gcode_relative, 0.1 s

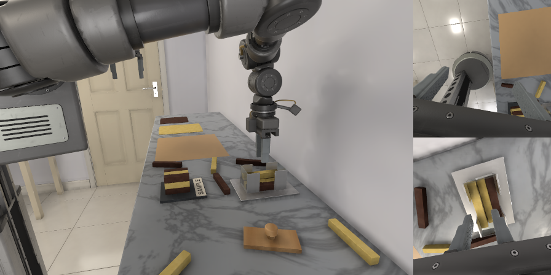R 567 -210 99, 1 -1 -100, -38 -93 1, 32. L 323 344 323, 0 0 -100, 76 -65 0, 110. Base. Camera 138 -667 352, 45 84 -30, 87 -49 -3

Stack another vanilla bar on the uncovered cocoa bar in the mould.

T1 G91 G1 X-0.5 Y-11.0 Z-0.2 A-0.1 B-0.3 C-3.4 S32.4
